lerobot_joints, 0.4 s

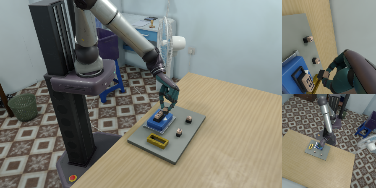R joints 53 36 55 124 68 -58 -105, 480 -172 880, -9 -63 -77, 99 -16 1, 5, tips 15 33 124, 16 61 125, 7 45 63, -10 42 56, -22 42 51. Torso joints 606. Camera 566 -908 1424, -21 81 -54, 97 24 -2
{"j1.pos": 52.6, "j2.pos": 35.6, "j3.pos": 54.8, "j4.pos": 124.2, "j5.pos": 68.1, "j6.pos": -58.2, "j7.pos": -105.4, "grip.pos": 5, "thumb_x.pos": 15.1, "thumb_y.pos": 32.7, "thumb_z.pos": 123.9, "index_x.pos": 15.5, "index_y.pos": 60.5, "index_z.pos": 125.0, "middle_x.pos": 6.9, "middle_y.pos": 45.0, "middle_z.pos": 62.6, "ring_x.pos": -9.8, "ring_y.pos": 42.0, "ring_z.pos": 56.2, "little_x.pos": -21.7, "little_y.pos": 41.6, "little_z.pos": 51.1, "t1.pos": 606.4}

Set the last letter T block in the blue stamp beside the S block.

{"j1.pos": 41.3, "j2.pos": 39.8, "j3.pos": 53.7, "j4.pos": 122.1, "j5.pos": 78.0, "j6.pos": -72.2, "j7.pos": -98.0, "grip.pos": 0, "thumb_x.pos": 16.7, "thumb_y.pos": 45.0, "thumb_z.pos": 120.0, "index_x.pos": 17.5, "index_y.pos": 48.2, "index_z.pos": 120.9, "middle_x.pos": 6.8, "middle_y.pos": 45.1, "middle_z.pos": 62.4, "ring_x.pos": -10.0, "ring_y.pos": 41.5, "ring_z.pos": 56.7, "little_x.pos": -21.3, "little_y.pos": 41.3, "little_z.pos": 51.6, "t1.pos": 606.4}
